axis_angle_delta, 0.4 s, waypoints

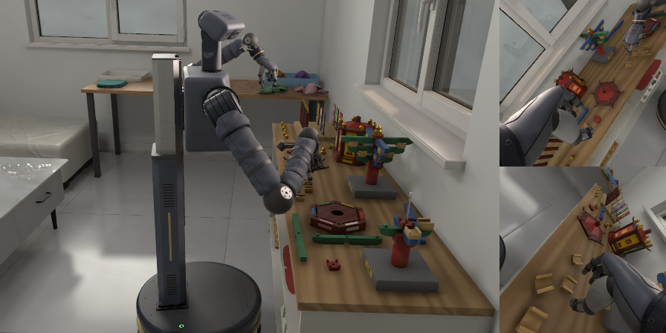R 426 -70 61, 19 -6 -98, 25 97 -1, 35, tips 15 12 124, 15 81 125, 6 44 74, -10 40 66, -22 39 59. L 340 399 331, 0 0 -100, -83 56 0, 21, tips 15 -22 124, 15 -72 125, 7 -44 74, -10 -40 66, -22 -39 59. Base. Camera -74 -1596 694, 16 92 -35, 99 -16 3

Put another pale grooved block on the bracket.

right position: 0.0 0.4 -0.4; rotation: 0.76 -0.46 0.46 0.3; gripper: 3.5; thumb: 0.0 0.0 0.0; index: 0.0 0.0 0.0; middle: 0.0 0.0 0.0; ring: 0.0 0.0 0.0; little: 0.0 0.0 0.0
left position: 0.0 0.0 0.0; gripper: 2.0; thumb: 0.0 0.1 0.0; index: 0.0 0.0 0.0; middle: 0.0 0.0 0.0; ring: 0.0 0.0 0.0; little: 0.0 0.0 0.0
